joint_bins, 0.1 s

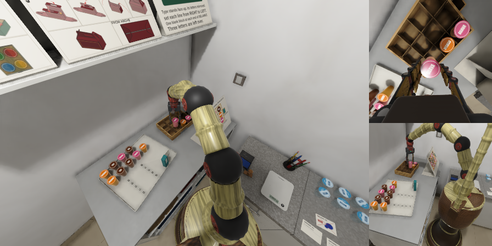R joints -1 34 22 68 0 55 19, 738 19 989, 0 0 -100, -30 -95 0, 52. Torso joints 263. Base. Camera 55 167 1752, 62 -21 -76, -32 -95 0

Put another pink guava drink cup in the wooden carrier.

129 129 128 127 128 128 127 84 128 128 128 128
